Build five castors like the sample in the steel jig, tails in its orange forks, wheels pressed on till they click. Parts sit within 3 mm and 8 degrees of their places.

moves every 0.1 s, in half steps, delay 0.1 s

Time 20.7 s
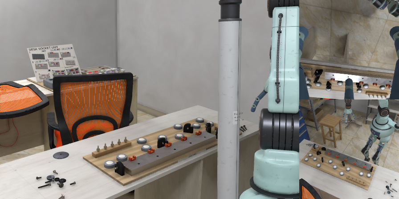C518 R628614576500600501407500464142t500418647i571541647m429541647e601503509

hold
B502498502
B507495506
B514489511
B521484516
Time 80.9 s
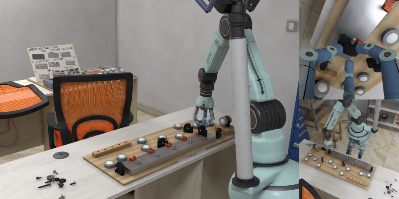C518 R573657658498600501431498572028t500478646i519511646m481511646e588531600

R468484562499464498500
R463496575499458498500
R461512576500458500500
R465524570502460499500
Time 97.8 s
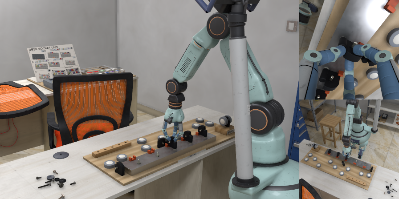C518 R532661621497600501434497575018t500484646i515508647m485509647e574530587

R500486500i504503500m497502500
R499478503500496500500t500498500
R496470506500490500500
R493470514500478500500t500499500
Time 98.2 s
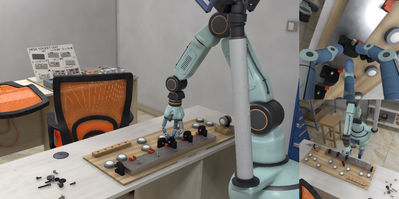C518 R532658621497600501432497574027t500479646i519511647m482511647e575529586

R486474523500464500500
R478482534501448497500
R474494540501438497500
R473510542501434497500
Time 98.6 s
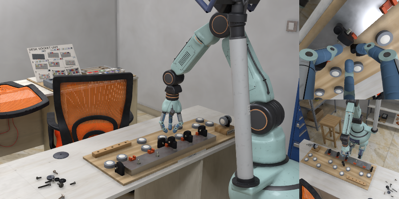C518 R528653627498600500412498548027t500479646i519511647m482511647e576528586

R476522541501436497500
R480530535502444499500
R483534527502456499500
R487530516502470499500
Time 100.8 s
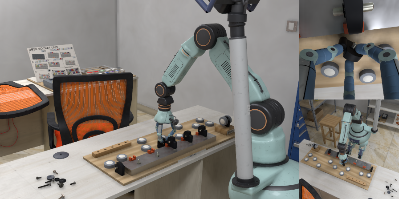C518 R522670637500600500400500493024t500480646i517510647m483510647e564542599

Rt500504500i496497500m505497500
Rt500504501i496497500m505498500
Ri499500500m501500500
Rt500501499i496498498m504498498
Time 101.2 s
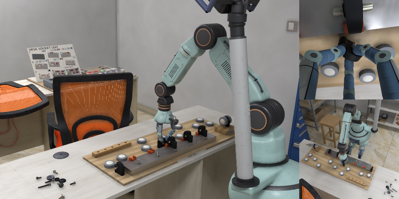C518 R522670637499600500400499493016t500484647i514508647m486508648e564542598

Rt500503497i492496496m507496496
Rm508496496
Ri493497497m507497497
Ri494497497
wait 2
R500494500
R500484500
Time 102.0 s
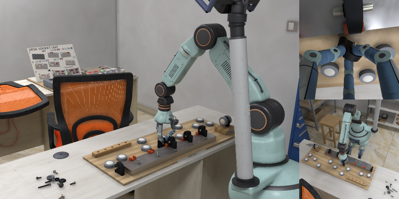C518 R522670637499600500400500493015t500484646i514507647m487507647e564542599

R498468496500502500500
R497452493500506500500
R496434486500510500500
R492426477500518500500
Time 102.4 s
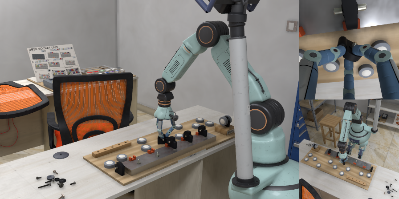C518 R521661636499600500400499496015t500484646i514507647m487507647e568536594

R487432460500530500500
R482446444500542500500
R477468427500556500500
R474486415500566500500
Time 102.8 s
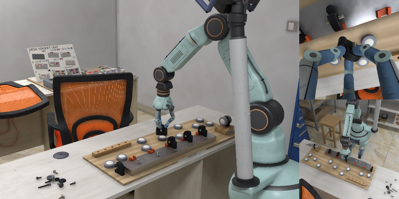C518 R519649628499600501401499517015t500484646i514507647m487507647e572531587

R476504415498564501500
R477518423498560501500
R480528439498548501500
R486534454498536501500
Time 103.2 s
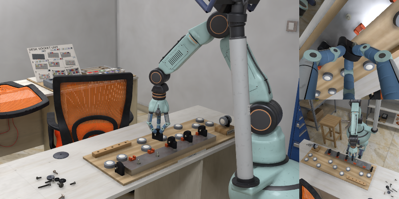C518 R514649610499600502421498561015t500484646i514507647m487507647e571528580

R492530471498522501500
R496520486498512501500
R500510496
R499504498
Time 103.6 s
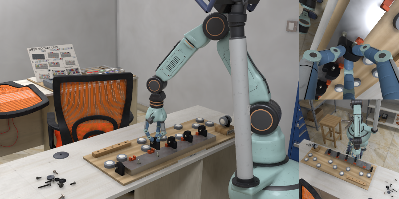C518 R511655603499600501434499575015t500484646i514507647m487507647e567530579

hold
hold
R501500502
R501504502503500501500
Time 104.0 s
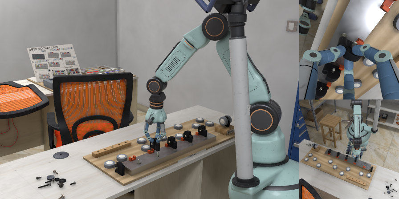C518 R511655602499600500434499575015t500484646i514507647m487507647e567530580

R500508500503502503500
R499510498503502503500
R500510500
R500510500
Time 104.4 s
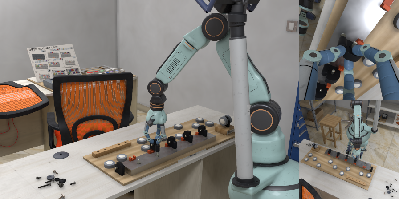C518 R511657603498600503435496576015t500484646i514507647m487507647e567531580

R500510500
R500512500
R500512500
R500500500i494499498
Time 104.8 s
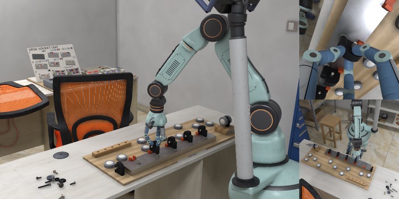C518 R511659603498600503435496576015t500484646i513506646m487506647e565532580

hold
hold
hold
hold
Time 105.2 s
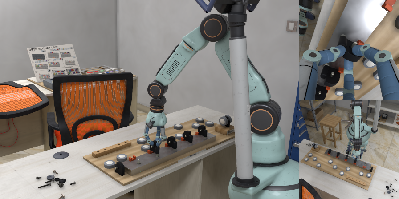C518 R511659603498600503435496576015t500484646i513507647m486507647e565531580

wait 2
R500500500499500498500
R500498500498498496500
R500500500
R500504500499500498500
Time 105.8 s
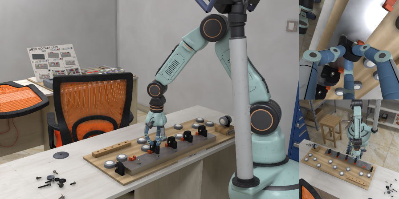C518 R511659603499600502434498575015t500484646i514507647m486507647e565532580

R500506500
R498506501
R500506500
R500508500
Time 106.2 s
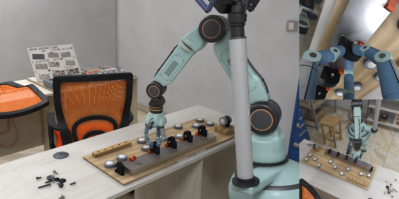C518 R511660603500600502434499575015t500484646i514508647m486507647e564532581

R500506500
hold
hold
R500502500t500502499i495498498m505498498
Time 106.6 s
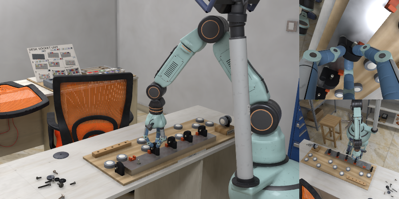C518 R511661603500600502434498575015t500484646i514508647m487507647e563533581

Rt500501500i499499500m501500500
Rt500499500i501501500m499501500
R500498500t500497500i503502500m497502500
R500494500t500495500i504503500m496503500
R500486500t500496500
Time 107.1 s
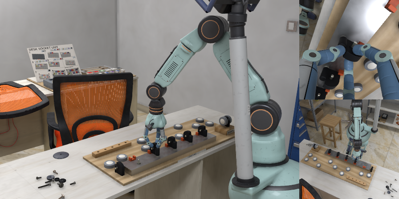C518 R511661603500600502434498575018t500483646i515508647m485508647e563533581

R496476495500504500500t500498500i503502500m497502500
R487470490500510500500
R472470480500520500500t500499501
R455474467500534500500
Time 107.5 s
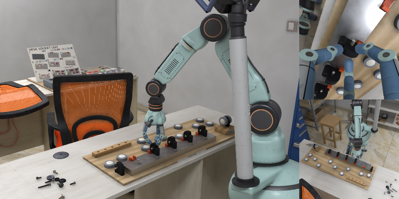C518 R510657602500600502437498577026t500479646i519510647m481510647e566531579

R436482454500550500500
R425494443498560501500
R418500437499562503500
R416506438499564503500
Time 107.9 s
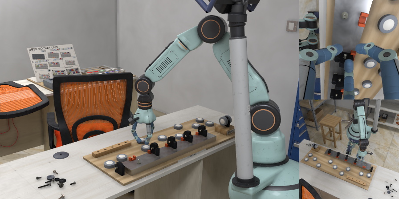C518 R497653592500600502467499594028t500478647i519511647m481510647e560533576

R422516442498560501500
R431528447498554501500
R444534457499546503500
R457534466499536503500
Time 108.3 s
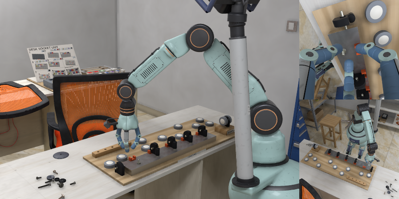C518 R480656579501600501512499599028t500478647i519511647m481510647e548541571

R471526478499522503500
R481516486501514502500
R493508494
hold
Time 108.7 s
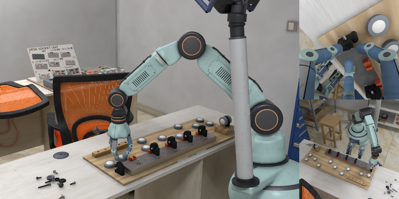C518 R473661574500600501531499595028t500478647i519511647m481510647e542547569

R501500502498500501500
hold
hold
R500508500
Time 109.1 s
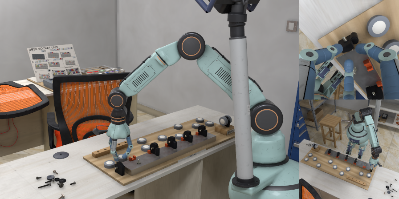C518 R473662573500600500532500595028t500478647i519511647m481510647e542547569

R500518500
R500528500
R500532500
R502528499
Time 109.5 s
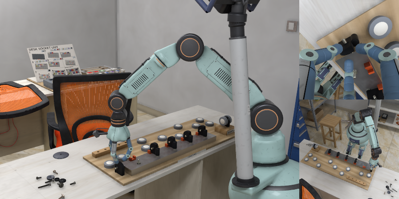C518 R473665573500600500532500595028t500478647i519511647m481510647e540549570

R502518499
R500508500
hold
hold
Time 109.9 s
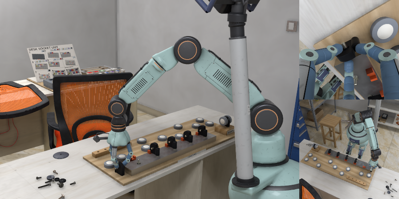C518 R473670573500600500532500595028t500478647i519511647m481510647e539551570

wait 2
Rt500506500i495497500m505497500
hold
Rt500506500i495497500m506497500
Rt500506499i495497499m506497499
Rt500501499i495497499m502500499
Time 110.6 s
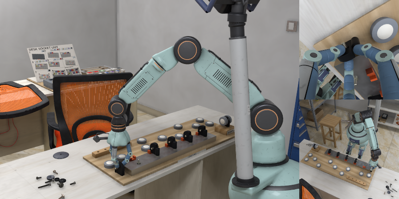C518 R473670573499600500532500595018t500483647i515508647m485508647e539551570

Rt500503499i497499499m504498498
Rt500506498i494497497m508495496
Rt500505498i496498497m506496497
hold
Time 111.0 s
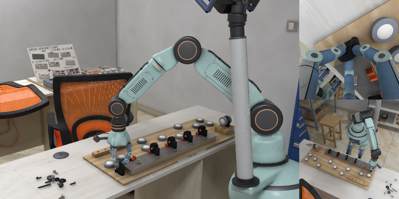C518 R473670573499600500532500595015t500485647i513507647m486508647e539551570

Ri496498498
hold
hold
R500494500
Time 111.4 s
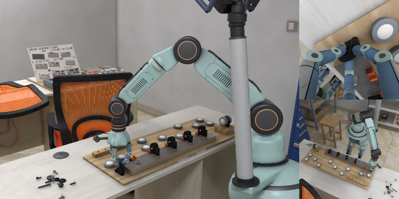C518 R473670573500600500532500595015t500485647i513508647m486508647e539551570

R500484500
R500464500
R501448502500498500500
R503438501500490500500
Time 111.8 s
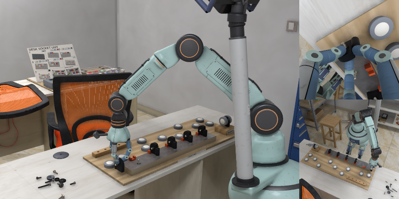C518 R473664573499600500532500595015t500485647i513508647m486508647e540549570

R503438503500478500500
R506452504502460499500
R511470506502446499500
R512486508499434498500m505495497
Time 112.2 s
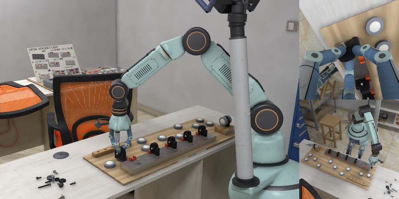C518 R474653574499600501509499600015t500485647i513507647m486508647e546543569

R515496509499426498500
R516502511499424498500t500505498i495497498m506494497
R515500509500424500500
R515500509500424500500
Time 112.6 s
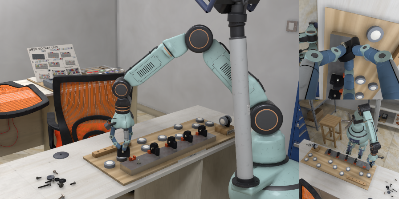C518 R477652576500600500455499589015t500485647i513507646m486508647e549541570

R515500509500422500500
R515500509500424500500
R515500509500422500500
R515500509502422499500
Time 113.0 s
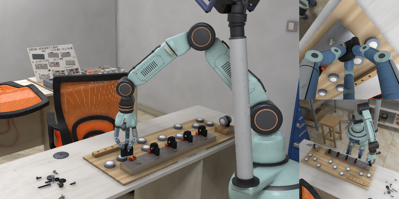C518 R481652578499600500413499549015t500485647i513507647m486508647e551539571

R517498510502424499500
R517498510499422498500
R515500509499424498500
R515500509500424500500
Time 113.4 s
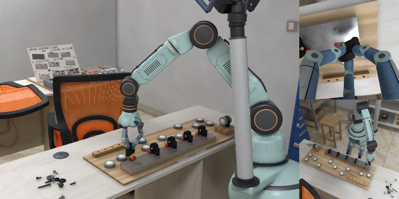C518 R484652580499600500400499492015t500485647i513507647m486508647e553537572

R515500509500422500500
R515500509502424499500
R515500509502424499500
R515502509500424500500
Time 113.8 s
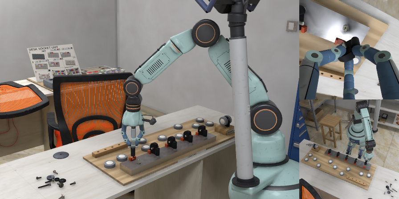C518 R487652582499600501422500438015t500485647i513507647m486508647e555536572

R515504509500428500500
R511510506500444500500
R509514505500458500500
R506514504502474499500
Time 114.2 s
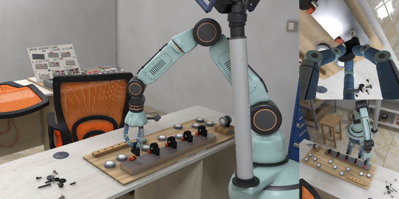C518 R490653584499600500460500408015t500485647i513507647m486508647e557535573

R503512501502488499500
R500508500
hold
hold
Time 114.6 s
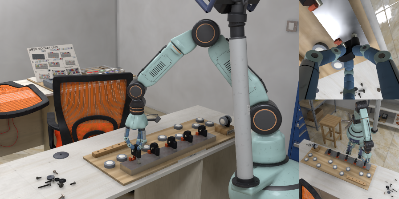C518 R491655584499600501468500405015t500485647i513507647m486508647e556536574

hold
R500502500498500501500
R500506500499498503500
R503508501500496504500
R503510501
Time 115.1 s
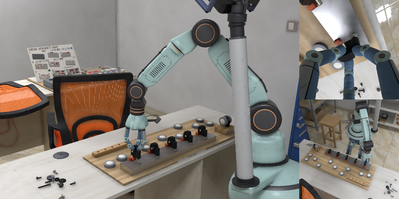C518 R491656584498600500469500405015t500485647i513507647m486508647e556536574

R500510500
R499510498
R500510500
R500510500
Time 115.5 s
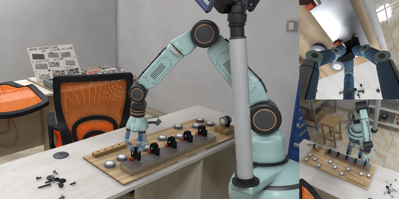C518 R491659584497600500470499405015t500485647i513507647m486508647e555537574

R500510500
R500510500i497497498
R500508500
hold
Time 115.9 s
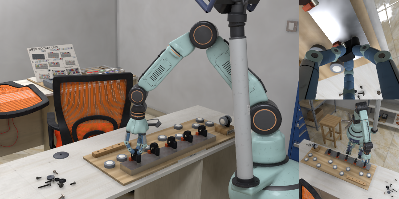C518 R491661584497600500470499405015t500485647i513507647m486508647e554538574

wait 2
R500502500t500503499i498499499m503497498
Rt500501500i499500500m501500500
Rt500498500i502501500m498501500
R500498500t500496500i504502500m496502500
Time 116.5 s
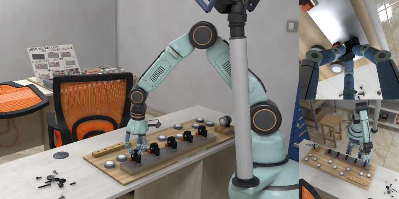C518 R491661584497600500470499405015t500484647i513507647m486508647e553538575

R500490500t500495500i504502500
R500480500
R500466500t500499500
R500456500
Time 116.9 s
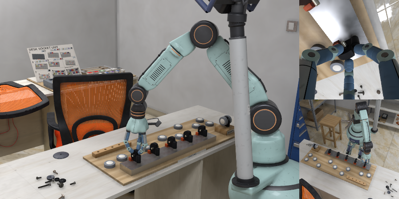C518 R491659584497600500470499405024t500479647i517509647m482510647e555537574

R500462500m500500499
R500474500t500500499
R500488500
hold
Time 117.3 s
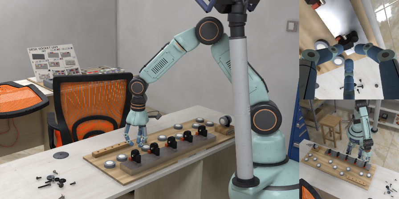C518 R491651584497600500470499405024t500480647i518509647m482510647e559534573

hold
hold
Rt500520496i511507500m488508501
Rt500527486i512507500m487508500
Rt500530480i512508500m487508500
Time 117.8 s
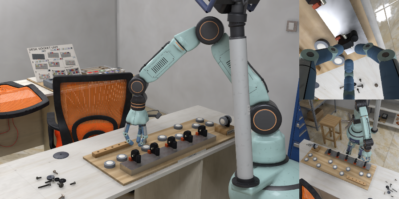C518 R491651584497600500470499405025t500483646i519510647m480511647e559533573

Rt500527477i514508500m487508500
Rt500518483i511507500
Rt500511489m493504500
Rt500504493
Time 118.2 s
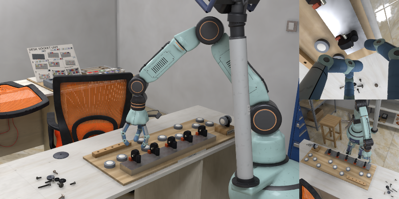C518 R491651584497600500470499405052t500520622i535520647m464521647e559533573

Rt500501496
Rt500500496
Rt500500496
Rt500500496
hold
R498500501
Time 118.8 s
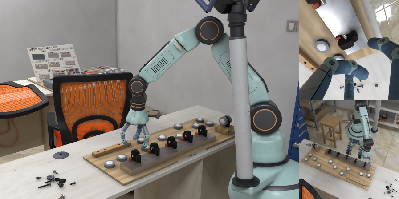C518 R491651584497600500470499405060t500524611i539522647m461523647e559533573

R491504504495496498500
R477512508486492497500
R456520515473484499500t500500501
R436526524462476499500
